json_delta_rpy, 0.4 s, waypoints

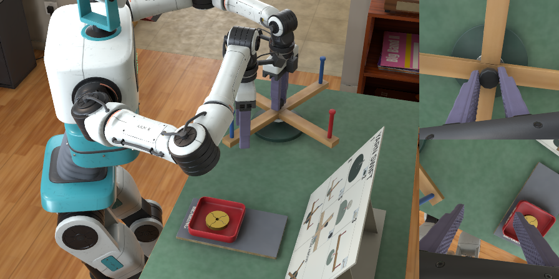R 394 -212 192, 0 0 -100, -6 -100 0, 80. L 539 39 86, 0 0 -100, 62 78 0, 29. Base. Camera 196 -1440 1183, 7 77 -63, 99 -12 -3

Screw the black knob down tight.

{"right": {"position": {"x": -1.1, "y": -0.5, "z": -0.4}}, "left": {"position": {"x": -0.3, "y": -0.5, "z": 0.2}, "rotation": {"roll": 0.1, "pitch": -0.1, "yaw": 11.8}, "grip": 0.34}, "base": {"forward": 0.0, "left": 0.1, "turn_left": 0.0}}
